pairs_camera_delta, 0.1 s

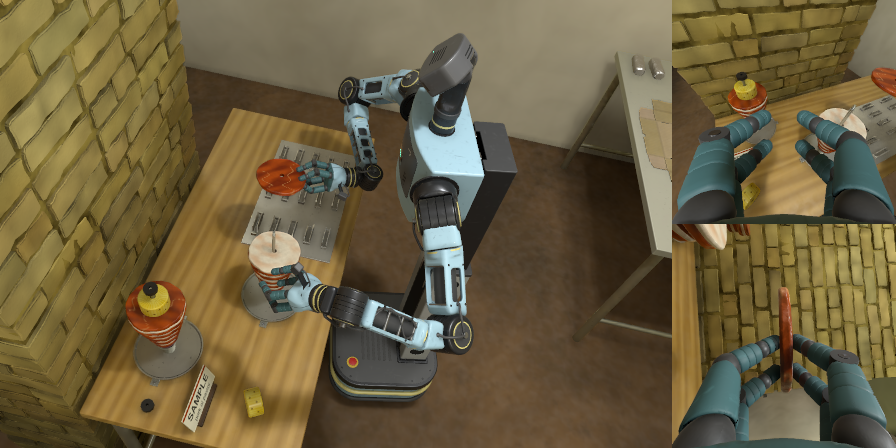R -103 -139 1639, -95 2 -31, 23 -63 -74, 6, tips 19 -9 129, 19 13 131, -19 13 132, -19 -9 129. L -143 138 1265, -77 -14 62, 56 -62 56, 26, tips 19 21 131, 19 -21 131, -19 -21 131, -19 21 131. Base. Camera 1531, 10 -61 -78

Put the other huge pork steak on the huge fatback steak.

R: position x=-2 y=+33 z=-63 rotation rx=+0.6 ry=-5.0 rz=-3.6 grip=-6 thumb thumb_x=+0 thumb_y=+13 thumb_z=-5 index index_x=+0 index_y=-36 index_z=-27 middle middle_x=+0 middle_y=-37 middle_z=-28 ring ring_x=+0 ring_y=+21 ring_z=-10 | L: position x=+0 y=+0 z=+0 grip=-1 thumb thumb_x=+0 thumb_y=+0 thumb_z=+0 index index_x=+0 index_y=+0 index_z=-1 middle middle_x=+0 middle_y=+0 middle_z=+0 ring ring_x=+0 ring_y=+0 ring_z=+0 | base forward=+0 left=+0 turn_left=+0.0
